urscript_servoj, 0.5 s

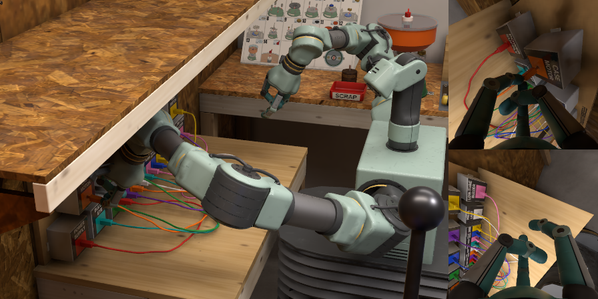R joints 146 64 -111 130 -116 109 37, 412 -317 134, 49 -9 -87, -85 15 -50, 29, tips 0 28 102, 17 10 146, -17 10 146. L joints 129 46 -114 93 -102 74 29, 616 261 128, 55 -14 -82, 83 11 54, 13, tips 0 -28 100, 6 -4 144, -7 -5 144. Torso joints 46. Base. Camera -32 1433 846, 28 -86 -42, -95 -30 -1
servoj([2.5556, 1.1091, -1.9373, 2.2630, -2.0297, 1.8996, 0.6541]) # right
rq_move(203) # right
set_thumb([0.000, 0.028, 0.102]) # right
set_index([0.017, 0.010, 0.146]) # right
set_middle([-0.017, 0.010, 0.146]) # right
servoj([2.2496, 0.8039, -1.9965, 1.6283, -1.7840, 1.2992, 0.5095]) # left
rq_move(231) # left
set_thumb([0.000, -0.028, 0.100]) # left
set_index([0.006, -0.004, 0.144]) # left
set_middle([-0.007, -0.005, 0.144]) # left
set_torso([0.046])
set_base([0.000, 0.000, 0.0000])

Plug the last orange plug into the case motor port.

servoj([2.5542, 1.1085, -1.9377, 2.2617, -2.0299, 1.8986, 0.6540]) # right
rq_move(202) # right
set_index([0.018, 0.010, 0.146]) # right
set_middle([-0.018, 0.010, 0.146]) # right
servoj([2.2523, 0.7944, -1.9937, 1.6034, -1.7723, 1.3097, 0.4870]) # left
rq_move(255) # left
set_thumb([0.000, -0.028, 0.101]) # left
set_index([-0.004, 0.000, 0.137]) # left
set_middle([0.002, -0.004, 0.140]) # left
